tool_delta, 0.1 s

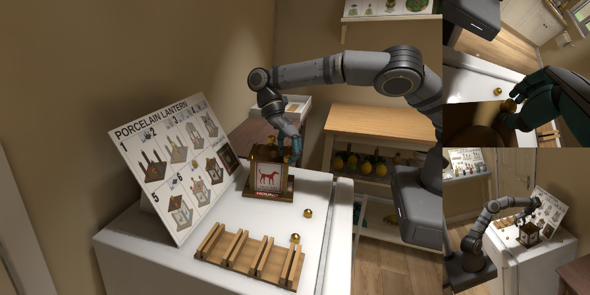R 170 324 678, 0 100 0, 50 0 -86, 27, tips 13 20 104, 17 60 106, 3 59 106. Base. Camera 459, -1 40 92, 100 3 0

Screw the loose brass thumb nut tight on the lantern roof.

R500500501500500493500t500500500i500500500 B500500500
